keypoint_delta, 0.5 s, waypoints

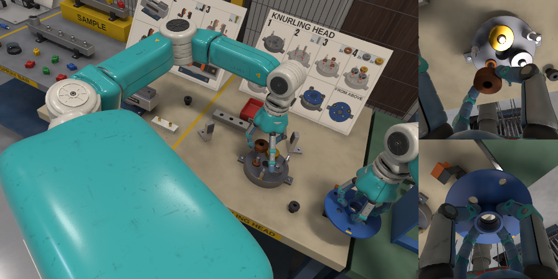R 402 546 358, 0 100 -1, -40 -1 -92, 33, tips 0 -23 122, 24 0 123, 0 24 123, -23 0 122. L 220 578 558, 1 100 0, 100 -1 7, 34, tips 0 22 121, 98 0 106, 0 -26 126, -98 0 106. Base. Camera 681, 9 72 69, 99 -13 0

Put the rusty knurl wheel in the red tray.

R500500500493499487505499513t500522488i467501479m500466479r533501479 L521474627487499505517500495t500488494i499500500m500517494r500500500 B500500500
